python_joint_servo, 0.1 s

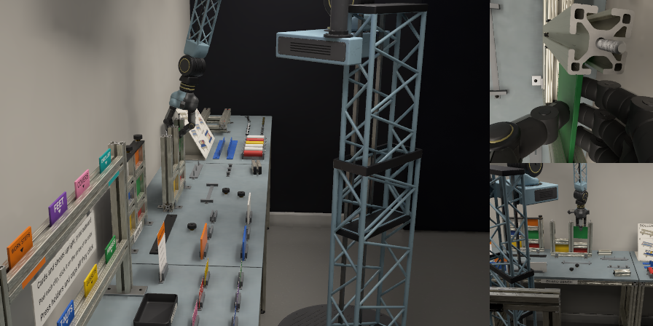R joints -14 65 6 101 10 2 -39, 702 247 1032, 18 16 -97, 69 68 24, 1, tips 0 -13 176, 30 12 179, 0 12 178, -30 11 178. Torso joints 925. Base. Camera -1246 1717 1621, 70 -66 -28, -69 -73 1
arm.servo_j([-0.242, 1.140, 0.110, 1.757, 0.179, 0.030, -0.675])
arm.gripper.move(0.001)
arm.move_thumb(0.000, -0.013, 0.176)
arm.move_index(0.030, 0.012, 0.179)
arm.move_middle(0.000, 0.012, 0.178)
arm.move_ring(-0.030, 0.011, 0.178)
torso.move(0.925)
base.move(0.000, 0.000, 0.000)

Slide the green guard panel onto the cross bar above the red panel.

arm.servo_j([-0.199, 1.202, 0.152, 1.733, 0.156, -0.019, -0.693])
arm.gripper.move(0.000)
arm.move_thumb(0.000, -0.003, 0.172)
arm.move_index(0.030, 0.004, 0.175)
arm.move_middle(0.000, 0.006, 0.175)
arm.move_ring(-0.030, 0.005, 0.176)
